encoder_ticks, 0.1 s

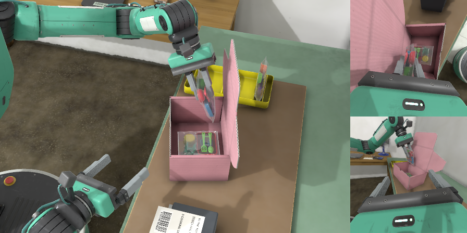R joints 24 29 -5 125 -95 61 -43, 547 -136 215, 44 90 -7, 86 -39 32, 110. L joints 71 32 -45 97 68 -93 -34, 687 140 206, 41 -35 -84, -91 -14 -39, 24. Torso joints 493. Base. Camera 765 -696 1022, -12 67 -74, 98 19 1
2320,2372,1993,3471,966,2739,1560,110,2858,2409,1535,3153,2819,987,1658,24,493,0,0,2048

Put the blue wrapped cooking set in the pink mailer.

2320,2372,1993,3471,966,2739,1560,110,2866,2365,1510,3147,2769,1002,1700,18,493,0,0,2048
